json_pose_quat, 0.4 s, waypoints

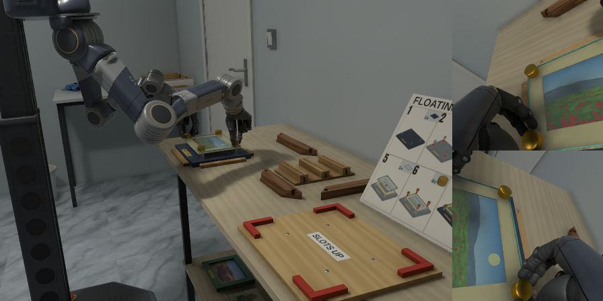R 554 -96 62, 0 0 -100, 58 82 0, 23, tips 15 28 124, 24 66 125, 6 66 125, -10 40 66, -21 39 59. L 431 87 63, 0 0 -100, -94 -35 0, 23, tips 15 -27 124, 24 -66 125, 6 -65 125, -10 -41 60, -22 -40 55. Base. Camera 46 -1469 463, 31 91 -28, 94 -34 -5
{"right": {"position": [0.554, -0.096, 0.062], "rotation": [0.000, -0.304, -0.953, 0.000], "gripper": 0.023, "thumb": [0.015, 0.028, 0.124], "index": [0.024, 0.066, 0.125], "middle": [0.006, 0.066, 0.125], "ring": [-0.010, 0.040, 0.066], "little": [-0.021, 0.039, 0.059]}, "left": {"position": [0.431, 0.087, 0.063], "rotation": [0.001, -0.822, 0.570, 0.001], "gripper": 0.023, "thumb": [0.015, -0.027, 0.124], "index": [0.024, -0.066, 0.125], "middle": [0.006, -0.065, 0.125], "ring": [-0.010, -0.041, 0.060], "little": [-0.022, -0.040, 0.055]}, "base": [0.000, 0.000, 0.000]}

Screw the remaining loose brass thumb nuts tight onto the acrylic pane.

{"right": {"position": [0.552, -0.096, 0.062], "rotation": [0.002, -0.541, -0.841, -0.001], "gripper": 0.004, "thumb": [0.016, 0.043, 0.121], "index": [0.023, 0.060, 0.123], "middle": [0.006, 0.059, 0.123], "ring": [-0.010, 0.040, 0.064], "little": [-0.021, 0.040, 0.057]}, "left": {"position": [0.430, 0.087, 0.062], "rotation": [-0.003, -0.642, 0.767, -0.001], "gripper": 0.004, "thumb": [0.017, -0.044, 0.119], "index": [0.023, -0.058, 0.123], "middle": [0.006, -0.058, 0.122], "ring": [-0.010, -0.040, 0.063], "little": [-0.021, -0.038, 0.058]}}
